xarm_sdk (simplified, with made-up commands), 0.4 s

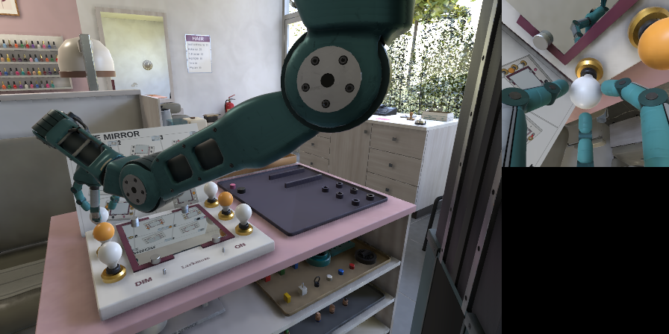R 660 -157 106, 24 -9 -97, 36 93 1, 47, tips 0 -32 152, 27 15 152, -28 16 152. Base. Camera 64 347 427, 32 -90 -30, -95 -32 -2
arm.set_servo_cartesian([659.9, -157.2, 106.2, 179.6, 15.0, 158.7])
arm.set_gripper_position(270)
arm.move_thumb(0.0, -32.0, 152.3)
arm.move_index(26.7, 15.4, 151.9)
arm.move_middle(-28.2, 16.3, 152.0)
base.move(0.0, 0.0, 0.0)

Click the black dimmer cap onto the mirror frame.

arm.set_servo_cartesian([650.6, -161.2, 138.6, 179.8, 15.0, 191.9])
arm.set_gripper_position(350)
arm.move_thumb(0.0, -39.2, 152.2)
arm.move_index(33.2, 19.3, 152.1)
arm.move_middle(-33.4, 19.2, 151.9)
base.move(-0.2, 0.0, 0.0)
